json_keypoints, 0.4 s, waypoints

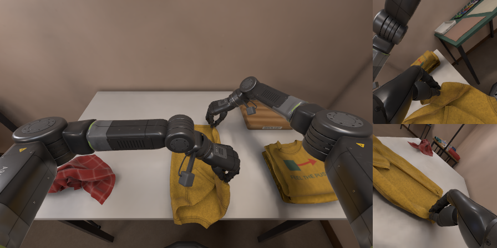R 611 -124 829, 0 10 -99, 3 99 10, 0, tips 16 41 125, 22 53 126, 5 49 125, -12 47 122, -27 49 109. L 330 -118 887, -2 -16 -99, 8 98 -16, 0, tips 14 -41 126, 22 -51 126, 7 -53 127, -13 -47 122, -28 -49 109. Base. Head 0 42. Camera 112 -1 1349, 69 0 -72, 0 -100 0
{"right": {"points": [610.4, -136.0, 948.0, 610.3, -133.5, 827.6, 610.9, -113.6, 829.7], "thumb": [15.9, 40.6, 124.8], "index": [22.4, 52.5, 126.4], "middle": [5.4, 49.4, 124.6], "ring": [-12.4, 46.6, 121.8], "little": [-27.4, 48.8, 109.3]}, "left": {"points": [332.1, -99.7, 1005.4, 331.0, -108.5, 885.3, 329.4, -128.2, 888.4], "thumb": [14.1, -40.5, 125.9], "index": [21.5, -50.8, 125.8], "middle": [6.7, -52.7, 127.2], "ring": [-12.6, -47.3, 121.9], "little": [-27.7, -49.2, 109.1]}, "base": [0.0, 0.0, 0.000], "head": [0.000, 0.732]}

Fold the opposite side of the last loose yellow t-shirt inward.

{"right": {"points": [610.1, -129.5, 945.6, 610.2, -122.6, 825.4, 610.8, -102.8, 828.2], "thumb": [21.0, 82.1, 99.7], "index": [18.1, 25.3, 112.6], "middle": [4.7, 39.4, 118.7], "little": [-27.5, 49.6, 109.2]}, "left": {"points": [327.8, -46.3, 994.7, 327.8, -73.8, 877.4, 327.8, -93.1, 883.7], "thumb": [20.8, -88.3, 99.1], "index": [18.1, -24.3, 112.2], "middle": [4.7, -36.5, 118.4], "ring": [-12.6, -47.9, 121.8]}, "base": [0.0, 0.1, 0.000], "head": [-0.003, 0.731]}
